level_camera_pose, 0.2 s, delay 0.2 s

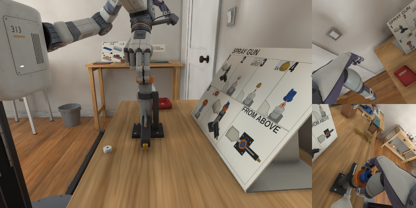R -34 94 545, 0 100 0, -6 0 -100, 53, tips 15 13 124, 24 80 125, 6 80 126, -10 40 66, -22 39 59. L 0 -103 926, 0 100 0, -100 0 -4, 96, tips 15 12 123, 21 -106 124, 4 -106 125, -13 -107 122, -28 -104 102. Camera 276, 0 31 95, 100 1 0
R492523386500600500494500400053t500500500i500500500m500500500r500500500l500500500 L500474482500600500400500496096t500500500i500500500m500500500r500500500l500500500

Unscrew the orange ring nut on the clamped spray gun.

R492523386500600500495500400032t502532493i499485498m500485497r500500497l501501498
